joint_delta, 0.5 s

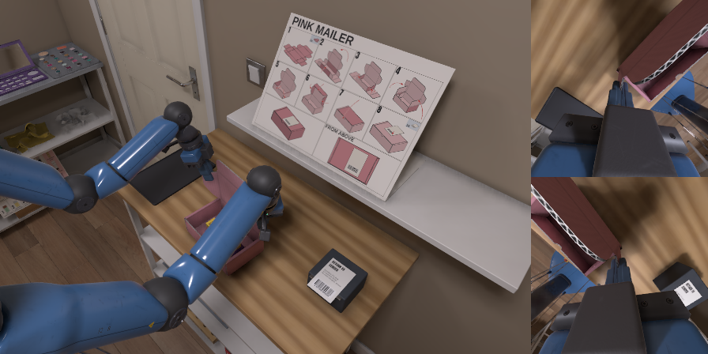R joints -11 32 79 12 -99 -49, 636 -64 1015, 15 23 -96, 89 -46 3, 2. L joints 2 29 83 13 -102 -55, 635 182 1014, 17 -22 -96, -84 -54 -3, 2. Torso joints 779. Base. Camera 223 -558 1808, 47 54 -70, 75 -66 0

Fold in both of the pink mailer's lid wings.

R448427608406546854498 L459421615427552824498 B500500500
